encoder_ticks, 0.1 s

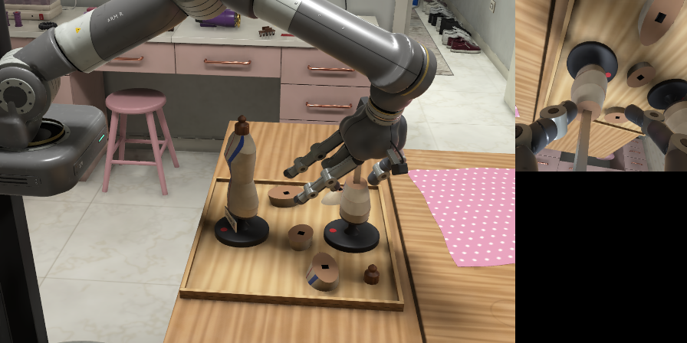R joints -11 56 -45 64 13 115 86, 696 -38 162, -16 37 -91, -92 -40 0, 57, tips 0 -41 175, 30 121 160, 0 40 178, -30 120 161. Torso joints 775. Camera 615 -1106 722, -9 88 -46, 99 10 1
1926,2687,1533,2771,2201,3356,3026,57,0,-41,175,30,121,160,0,40,178,-30,120,161,775

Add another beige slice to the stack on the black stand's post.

1932,2676,1539,2769,2117,3346,2883,61,0,-44,175,30,124,158,0,42,178,-30,124,157,775
